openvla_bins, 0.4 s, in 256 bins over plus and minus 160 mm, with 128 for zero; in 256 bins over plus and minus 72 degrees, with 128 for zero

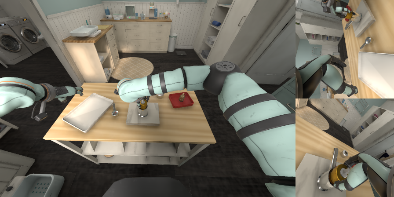R -27 25 552, -1 68 73, 56 -60 57, 42, tips 13 12 105, 18 67 105, 4 66 105. L -366 -7 482, -39 25 89, -74 48 -46, 59, tips 13 -4 104, 18 -75 106, 3 -75 105. Camera 1352, 0 -68 -73

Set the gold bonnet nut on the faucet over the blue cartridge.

128 127 128 128 128 128 150 127 121 128 129 134 128 128 133 128 128 128 128 128 128 128 188 128 128 128 128 128 128 128 128 128
